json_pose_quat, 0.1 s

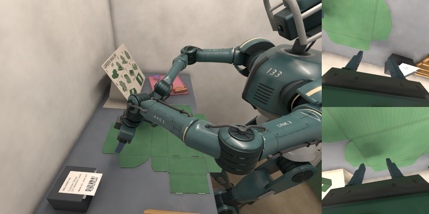R 591 -82 54, 50 -2 -86, 2 100 -1, 60. L 646 130 120, 40 -9 -91, 5 100 -7, 70. Base. Camera 505 595 615, -2 -81 -58, -100 1 2
{"right": {"position": [0.591, -0.082, 0.054], "rotation": [0.260, 0.010, 0.966, -0.007], "gripper": 0.060}, "left": {"position": [0.646, 0.130, 0.120], "rotation": [0.207, 0.016, 0.977, -0.041], "gripper": 0.070}, "base": [0.000, 0.000, 0.000]}

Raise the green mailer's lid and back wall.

{"right": {"position": [0.606, -0.077, 0.030], "rotation": [0.262, 0.008, 0.965, -0.006]}, "left": {"position": [0.673, 0.134, 0.103], "rotation": [0.228, 0.016, 0.973, -0.044]}}
